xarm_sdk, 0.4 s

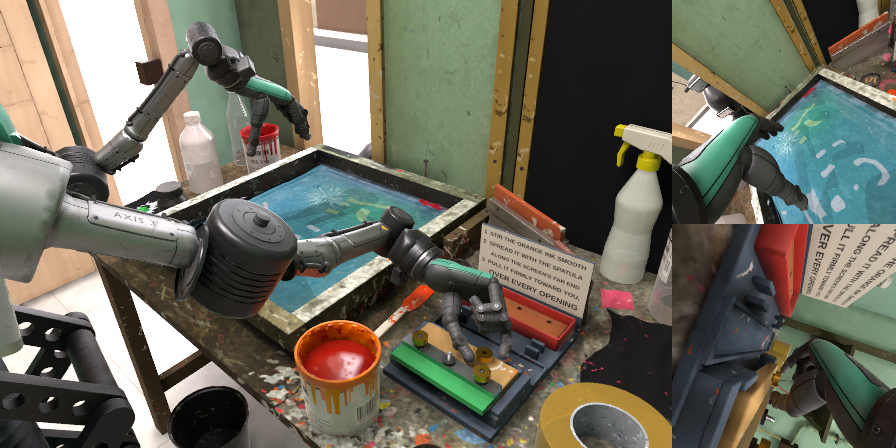R 566 -374 68, -48 -76 -43, 85 -53 -1, 19, tips 15 23 124, 15 70 125, 6 43 74, -10 40 66, -22 39 60. L 556 125 234, 0 0 -100, -100 0 0, 96, tips 15 12 123, 21 -106 124, 4 -106 125, -13 -107 122, -28 -104 102. Base. Camera 118 -705 597, 48 72 -51, 81 -58 -7
right.set_servo_cartesian([566.3, -373.7, 67.6, -178.3, 64.4, 59.5])
right.set_gripper_position(166)
right.move_thumb(15.3, 23.2, 124.5)
right.move_index(15.4, 70.4, 125.3)
right.move_middle(5.9, 43.5, 73.8)
right.move_ring(-9.9, 40.4, 66.0)
right.move_little(-21.8, 38.7, 59.6)
left.set_servo_cartesian([555.6, 125.1, 234.1, 179.9, 0.0, -90.0])
left.set_gripper_position(850)
left.move_thumb(15.0, 12.0, 123.1)
left.move_index(21.1, -105.7, 124.2)
left.move_middle(4.0, -106.2, 125.3)
left.move_ring(-12.6, -106.9, 121.5)
left.move_little(-28.1, -104.4, 102.2)
base.move(0.0, 0.0, 0.0)

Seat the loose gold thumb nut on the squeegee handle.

right.set_servo_cartesian([565.9, -373.0, 85.0, -177.8, 59.4, 62.2])
right.set_gripper_position(175)
right.move_thumb(15.6, 22.8, 124.5)
right.move_index(15.3, 70.8, 125.3)
right.move_middle(5.9, 43.5, 74.7)
right.move_ring(-10.0, 40.2, 65.7)
right.move_little(-21.6, 38.6, 59.6)
left.set_servo_cartesian([555.5, 124.9, 234.2, 179.9, 0.0, -90.0])
